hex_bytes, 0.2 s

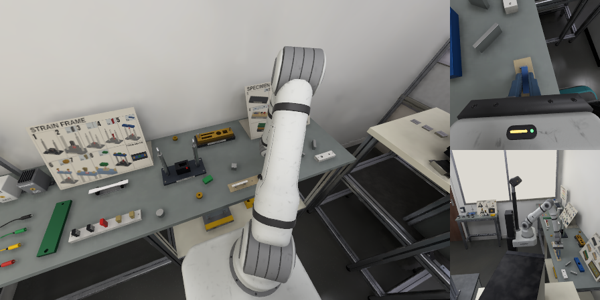R 304 706 516, 57 81 14, 22 2 -97, 13. Base. Camera 734, 0 75 67, 100 0 0

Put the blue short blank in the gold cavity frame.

80D7FC7EE800800800E8D800800800
